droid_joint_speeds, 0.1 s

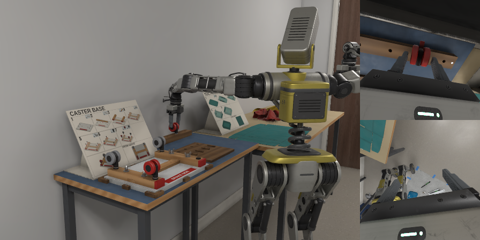R joints 24 108 0 115 -64 104 -156, 292 -409 319, 0 0 -100, 0 -100 0, 110. L joints 91 48 -109 45 101 -75 45, 550 484 84, 4 5 -100, 75 -66 -1, 59. Torso joints 402. Base. Camera -1447 665 506, 98 -10 -19, -11 -99 0

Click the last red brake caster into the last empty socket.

[0.01, 0.00, 0.00, 0.01, 0.00, 0.00, 0.00, 0.00, -0.08, -0.01, 0.03, -0.03, 0.01, 0.07, -0.01, 0.46, 0.000, 0.000, 0.000, 0.00]
